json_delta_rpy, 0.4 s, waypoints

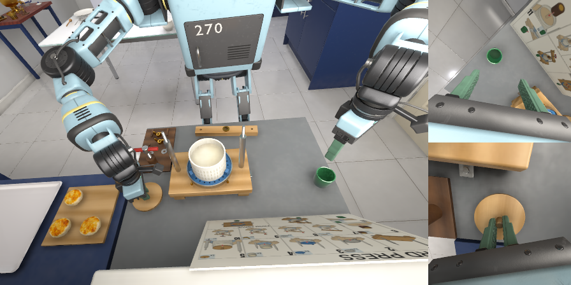R 540 -313 759, -1 0 -100, 95 30 -1, 13. L 549 249 932, 0 0 -100, 53 -85 0, 78. Base. Camera 829 -61 1340, -63 -2 -77, 7 99 -8

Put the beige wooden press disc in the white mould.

{"right": {"position": {"x": 2.4, "y": 2.0, "z": 25.0}, "rotation": {"roll": -0.5, "pitch": -0.3, "yaw": 0.2}, "grip": 0.00}, "left": {"position": {"x": 0.3, "y": -0.8, "z": 0.4}, "rotation": {"roll": 0.1, "pitch": 0.1, "yaw": 0.3}}, "base": {"forward": -0.5, "left": -0.4, "turn_left": 0.0}}
